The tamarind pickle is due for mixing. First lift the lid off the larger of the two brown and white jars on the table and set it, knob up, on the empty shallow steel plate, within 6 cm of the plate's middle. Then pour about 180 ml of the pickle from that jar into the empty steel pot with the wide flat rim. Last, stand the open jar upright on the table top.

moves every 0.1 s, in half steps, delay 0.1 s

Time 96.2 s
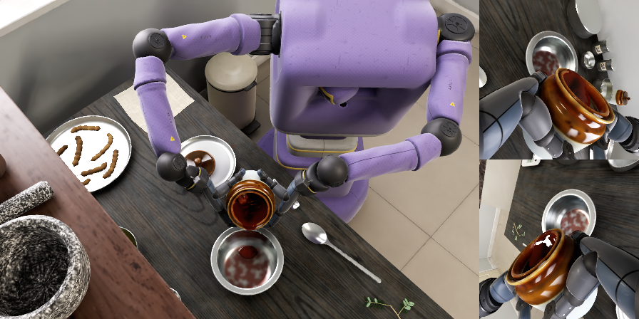C559 R502741367596516522499583444082t511471592i526612594m507612594e446688441 L508744366406517528501417556083t511527593i526388594m507388594e619719396

R520486504506498501500 L486486513505502498500
R520488504506498501500 L487486511505500498500e477486506
R520488504506498501500 L485486510504500500500e475484505
R521488502505498503500 L485486510504502500500e477488506
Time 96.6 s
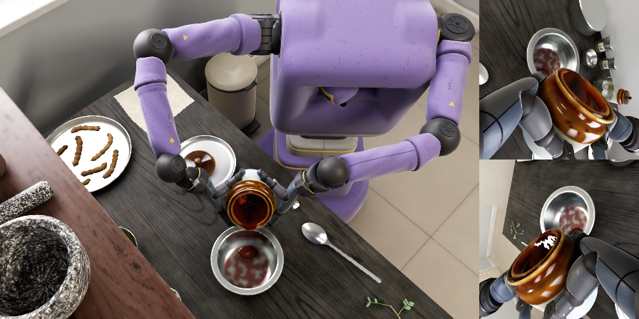C559 R502741367596515523499586449082t511471592i526612594m507612594e447687440 L508744366406516529501414552083t511527593i526388594m507388594e619718397

R521488502505500503500 L487488511504502500500e477494506
R522488505504500500500 L487486511504502500500e477496506
R522488505504498500500 L487486511505500498500
R520488504504498500500 L485488510505500498500
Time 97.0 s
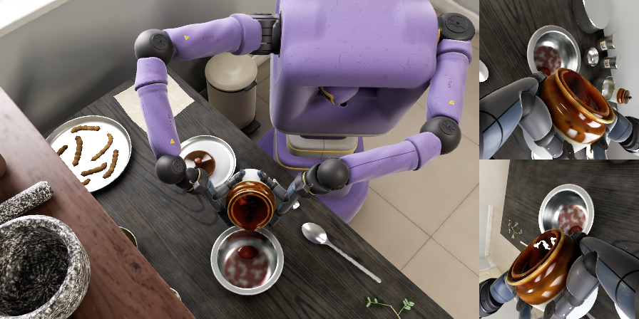C559 R502741367596514523499588452082t511471592i526612594m507612594e447686439 L508743366406515530502412548083t511527593i526388594m507388594e618717397

R521486502504498502500
L487488511502502501500
R520488504502498501500
hold
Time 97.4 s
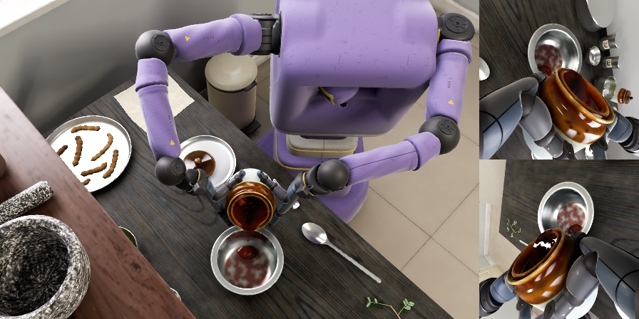C559 R502741366596513524499589455082t512471592i526612594m507612594e448686438 L508743365406514530501411545083t511527593i526388594m507388594e618717397

hold
hold
hold
hold
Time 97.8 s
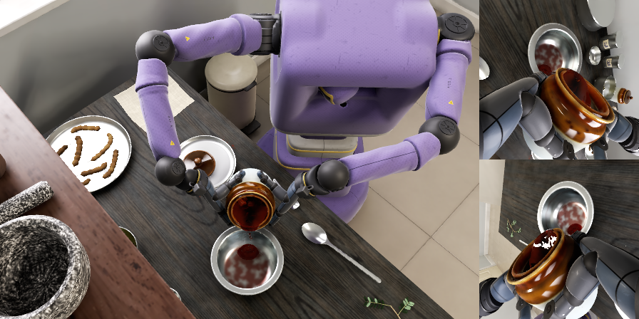C559 R502741366596513524499589455082t512471592i526612594m507612594e448686438 L508743365406514530501411545083t512527593i526388594m507388594e618717397

hold
hold
hold
hold
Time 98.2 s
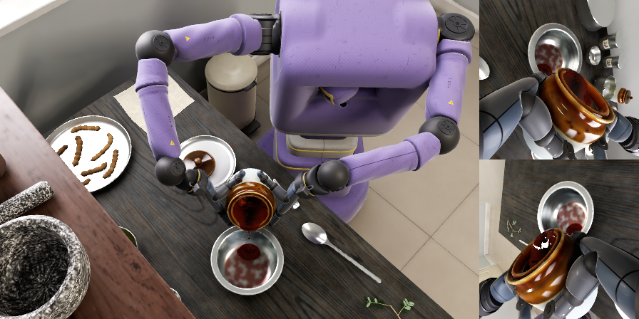C559 R502741366596513524499589455082t512471592i526612594m507612594e448686438 L508743365406514530501411545083t512527593i526388594m507388594e618717397

hold
hold
hold
hold
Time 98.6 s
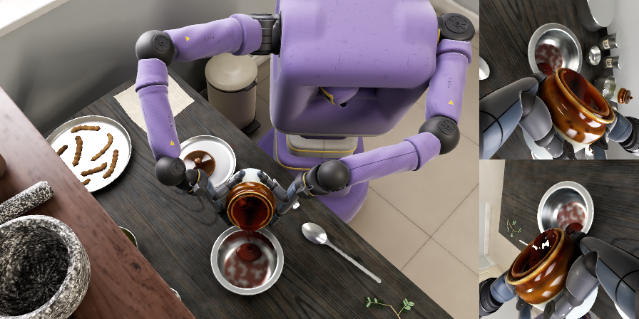C559 R502741366596513524499589455082t512471592i526612594m507612594e448686438 L508743365406514530501411545083t512527593i526388594m507388594e618717397

hold
hold
hold
hold
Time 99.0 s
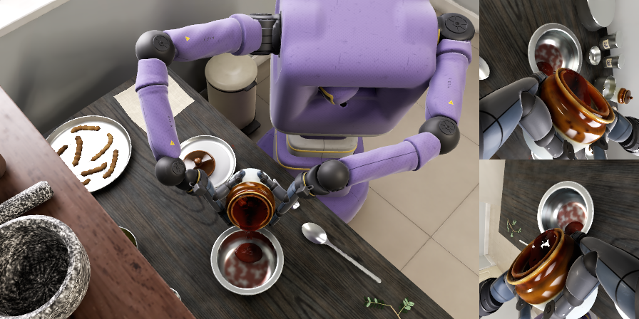C559 R502741366596513524499589455082t512471592i526612594m507612594e448686438 L508743365406514530501411545083t512527593i526388594m507388594e618717397

hold
hold
hold
hold
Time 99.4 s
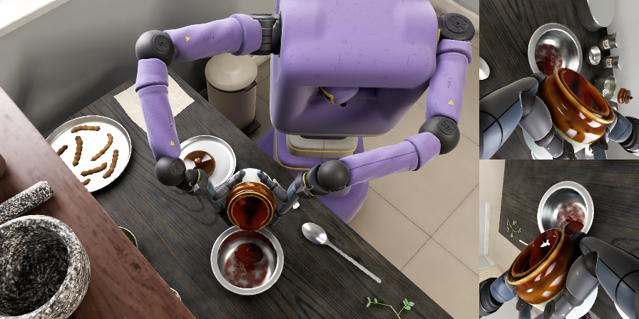C559 R502741366596513524499589455082t512471592i526612594m507612594e448686438 L508743365406514530501411545083t512527593i526388594m507388594e618717397

hold
hold
hold
hold
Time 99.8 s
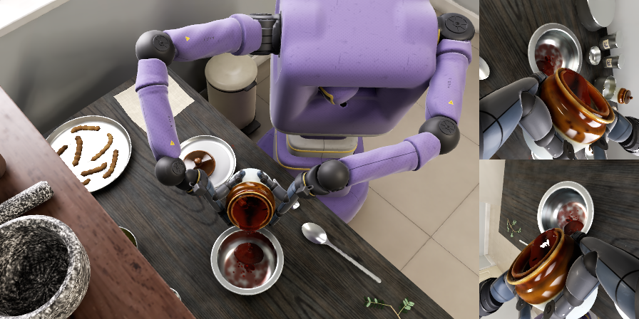C559 R502741366596513524499589455082t512471592i526612594m507612594e448686438 L508743365406514530501411545083t512527593i526388594m507388594e618717397

hold
hold
hold
hold
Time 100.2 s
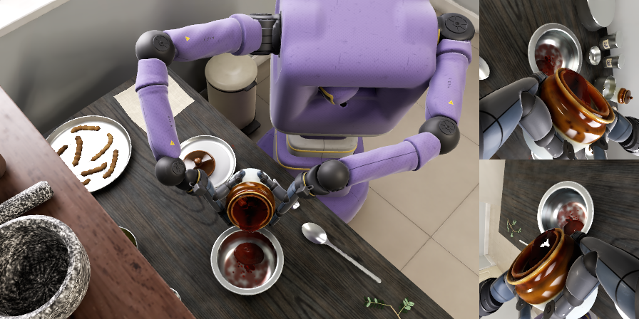C559 R502741366596513524499589455082t512471592i526612594m507612594e448686438 L508743365406514530501411545083t512527593i526388594m507388594e618717397

hold
hold
hold
hold
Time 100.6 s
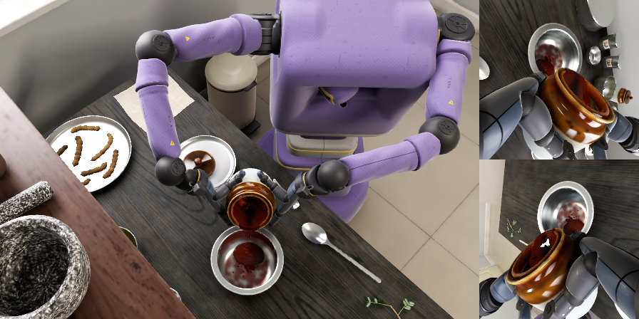C559 R502741366596513524499589455082t512471592i526612594m507612594e448686438 L508743365406514530501411545083t512527593i526388594m507388594e618717397

hold
hold
hold
hold
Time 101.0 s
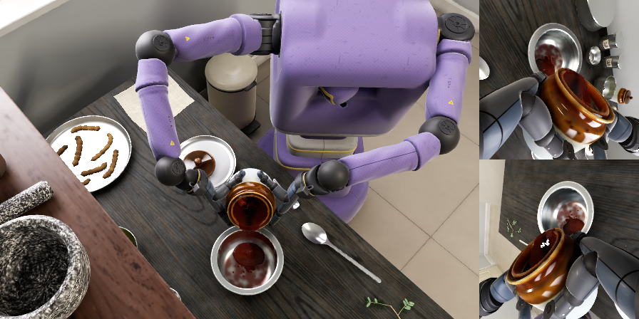C559 R502741366596513524499589455082t512471592i526612594m507612594e448686438 L508743365406514530501411545083t512527593i526388594m507388594e618717397

hold
hold
hold
hold
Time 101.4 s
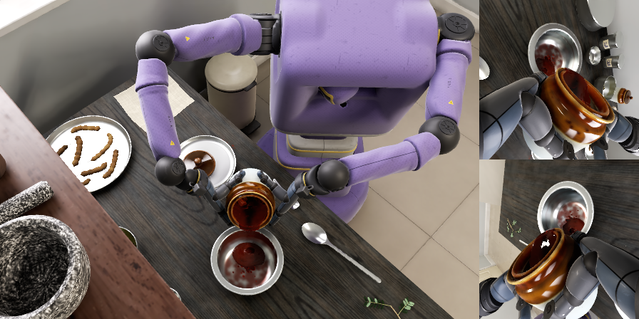C559 R502741366596513524499589455082t512471592i526612594m507612594e448686438 L508743365406514530501411545083t512527593i526388594m507388594e618717397

hold
hold
hold
hold
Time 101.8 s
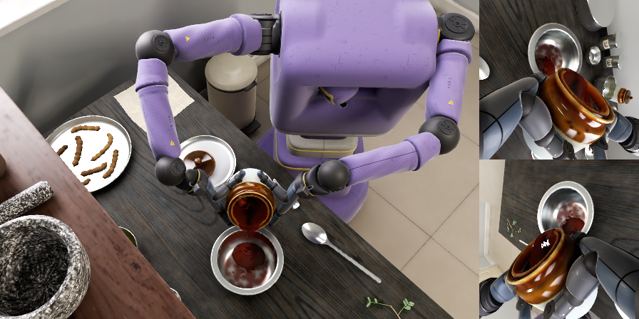C559 R502741366596513524499589455082t512471592i526612594m507612594e448686438 L508743365406514530501411545083t512527593i526388594m507388594e618717397

hold
hold
hold
hold
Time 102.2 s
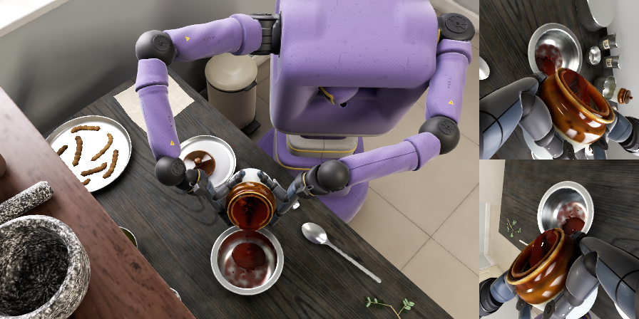C559 R502741366596513524499589455082t512471592i526612594m507612594e448686438 L508743365406514530501411545083t512527593i526388594m507388594e618717397

hold
hold
hold
hold
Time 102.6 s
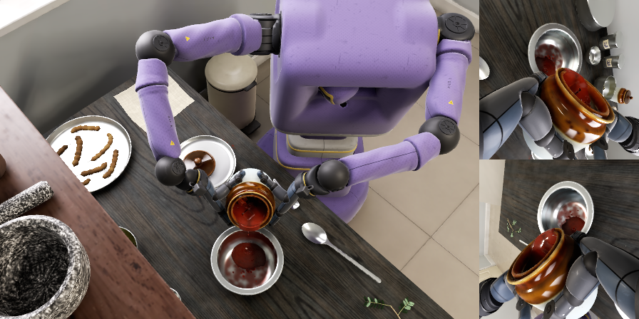C559 R502741366596513524499589455082t512471592i526612594m507612594e448686438 L508743365406514530501411545083t512527593i526388594m507388594e618717397

hold
hold
hold
hold
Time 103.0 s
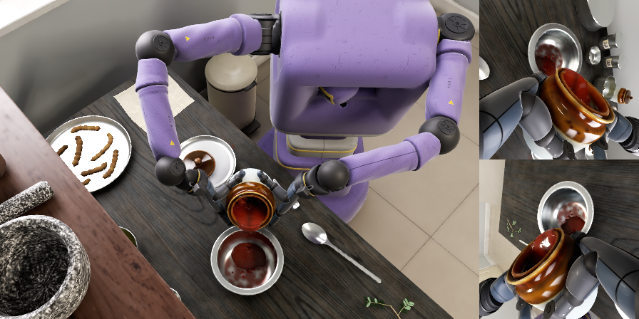C559 R502741366596513524499589455082t512471592i526612594m507612594e448686438 L508743365406514530501411545083t512527593i526388594m507388594e618717397

hold
hold
hold
hold
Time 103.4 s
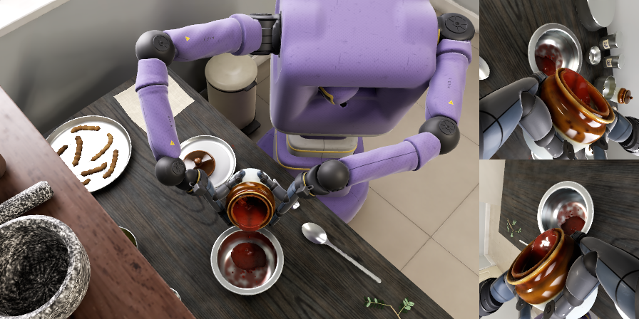C559 R502741366596513524499589455082t512471592i526612594m507612594e448686438 L508743365406514530501411545083t512527593i526388594m507388594e618717397

hold
hold
hold
hold
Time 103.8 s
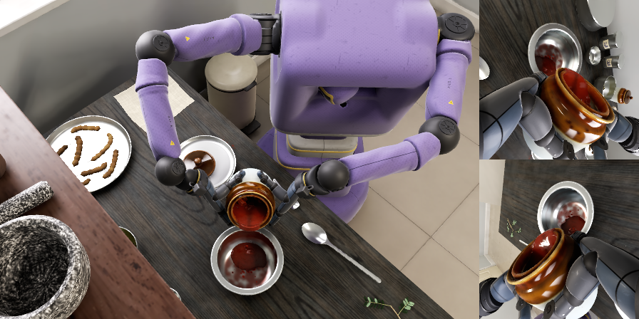C559 R502741366596513524499589455082t512471592i526612594m507612594e448686438 L508743365406514530501411545083t512527593i526388594m507388594e618717397

hold
hold
hold
hold
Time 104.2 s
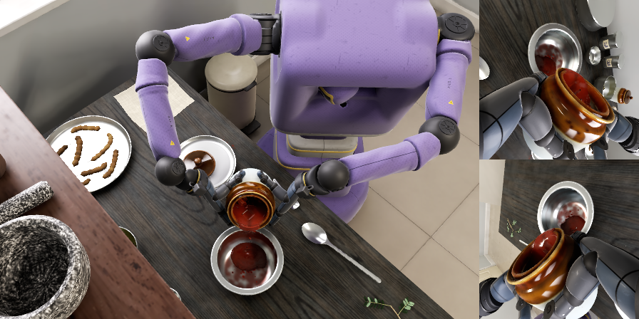C559 R502741366596513524499589455082t512471592i526612594m507612594e448686438 L508743365406514530501411545083t512527593i526388594m507388594e618717397

hold
hold
hold
hold
